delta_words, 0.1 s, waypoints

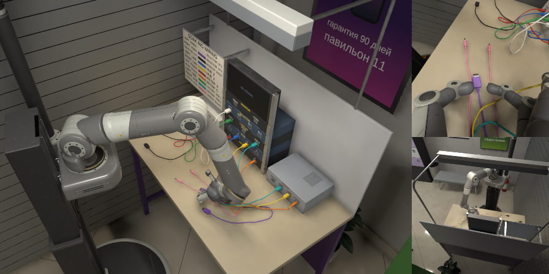R 1 1304 1044, -41 69 60, 74 -14 66, 24, tips 0 -25 158, 30 125 157, 0 23 160, -30 125 157. Camera 1338, 0 69 73, 100 0 0

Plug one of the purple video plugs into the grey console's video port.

R left 2 down 12 away 2 ccw 3 open 1t500499501m500500500r500500500
